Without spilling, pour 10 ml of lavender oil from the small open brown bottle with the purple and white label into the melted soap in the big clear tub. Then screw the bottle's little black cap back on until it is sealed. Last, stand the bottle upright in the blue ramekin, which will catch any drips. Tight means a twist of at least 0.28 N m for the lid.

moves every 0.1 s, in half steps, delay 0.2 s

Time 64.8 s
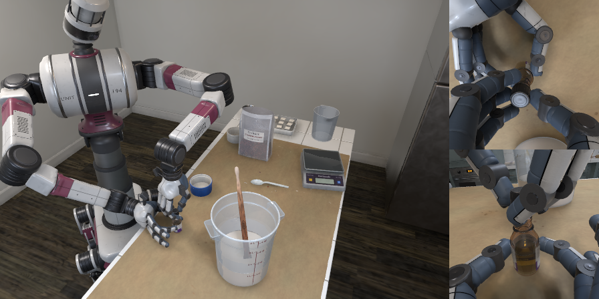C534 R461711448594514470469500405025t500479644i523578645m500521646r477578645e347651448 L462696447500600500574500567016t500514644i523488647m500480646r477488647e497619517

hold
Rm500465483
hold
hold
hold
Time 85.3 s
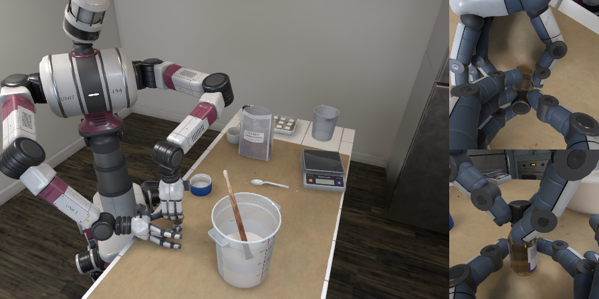C534 R461711447597514519519501402024t500476645i523578645m500518644r477578645e352645448 L461699448502600499502501600011t500512643i523489646m500484645r477489648e496620516

hold
hold
hold
hold
hold
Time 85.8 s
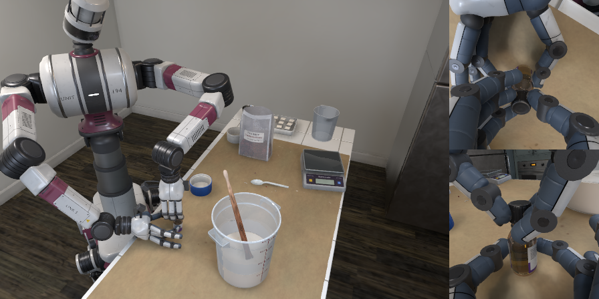C534 R461711447597514519519501402024t500476645i523578645m500518644r477578645e352645448 L461699448502600499502501600011t500512643i523489646m500484645r477489648e496620516

hold
hold
hold
hold
hold
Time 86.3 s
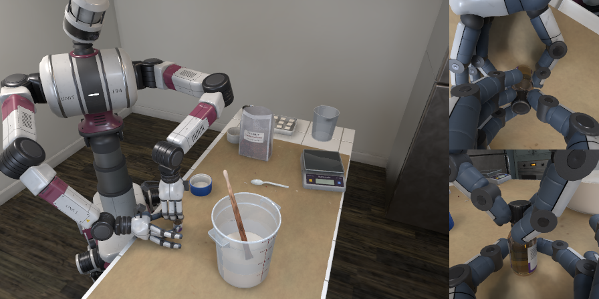C534 R461711447597514519519501402024t500476645i523578645m500518644r477578645e352645448 L461699448502600499502501600011t500512643i523489646m500484645r477489648e496620516

hold
hold
hold
hold
hold
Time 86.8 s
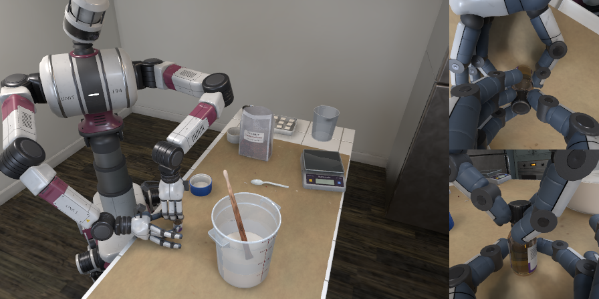C534 R461711447597514519519501402024t500476645i523578645m500518644r477578645e352645448 L461699448502600499502501600011t500512643i523489646m500484645r477489648e496620516

hold
hold
Rt500521491m500479493
Rt500507498m500492499
Rt500499500m500500501
